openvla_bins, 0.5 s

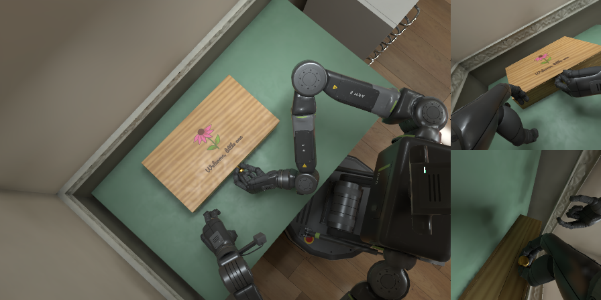R 48 63 1254, -66 -56 51, -69 71 -12, 8, tips 16 35 124, 25 60 126, 6 55 121, -10 43 56, -22 42 51. L -3 222 1156, 17 -2 99, 70 70 -11, 59, tips 15 -10 124, 24 -84 125, 6 -84 125, -10 -40 66, -22 -39 59. Base. Camera 2115, 0 -15 -99

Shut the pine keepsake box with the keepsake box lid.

127 128 129 129 128 128 31 127 113 133 131 142 133 127 128 126 128 128 128 128 128 128 128 128 128 128 128 128 157 128 128 128 128 128 128 128 128 128 128 128 128 128 128 128 128 128 128
